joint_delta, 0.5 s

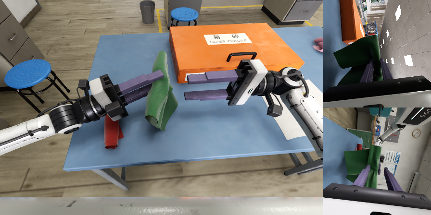R joints 21 38 -19 99 -51 74 -164, 412 -77 163, -8 100 -1, 0 1 100, 53. L joints 36 55 -65 119 27 13 -61, 446 6 161, 42 -90 11, -2 12 99, 24. Torso joints 300. Base. Head 0 55. Camera 142 0 459, 57 0 -82, 0 -100 0

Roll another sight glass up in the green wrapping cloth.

R479501523475527527465500 L319379682561483314399492 B500500500
